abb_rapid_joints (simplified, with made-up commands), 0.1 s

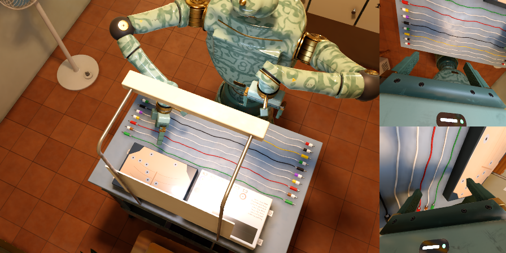R joints 119 43 -131 120 68 -67 -9, 530 -218 67, 55 -4 -84, 72 53 45, 110. L joints 139 40 -98 115 163 -115 112, 382 154 317, 0 0 -100, 0 -100 0, 110. Torso joints 288. Base. Camera 989 226 1429, -36 -22 -91, -43 90 -5
T_ROB_R: MoveAbsJ [118.7,42.7,-131.2,120.2,68.1,-67.2,-8.9], v10, fine, tool0;
T_ROB_R: g_MoveTo 110.0;
T_ROB_L: MoveAbsJ [139.3,40.4,-98.1,114.9,163.3,-115.3,111.9], v10, fine, tool0;
T_ROB_L: g_MoveTo 110.0;
Set_torso [288.3];
Set_base [0.0,0.0,0.0];

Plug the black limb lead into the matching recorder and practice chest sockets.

T_ROB_R: MoveAbsJ [118.2,38.9,-131.8,118.9,82.7,-81.9,2.0], v300, fine, tool0;
T_ROB_L: MoveAbsJ [138.0,40.5,-98.2,115.3,161.9,-114.5,111.6], v60, fine, tool0;
Set_torso [295.3];
Set_base [0.2,-0.1,0.0];
